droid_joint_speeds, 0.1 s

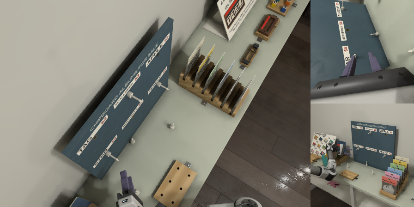R joints 18 52 -70 92 -19 -99 -27, 896 124 177, 79 -50 -37, -42 1 -91, 38. Torso joints 686. Base. Camera 736 147 1162, 26 -27 -93, -73 -68 0

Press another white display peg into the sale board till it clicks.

[0.58, 0.09, -0.65, 0.54, 0.22, 0.34, -1.01, 0.63, -0.009, 0.000, 0.000, 0.00]
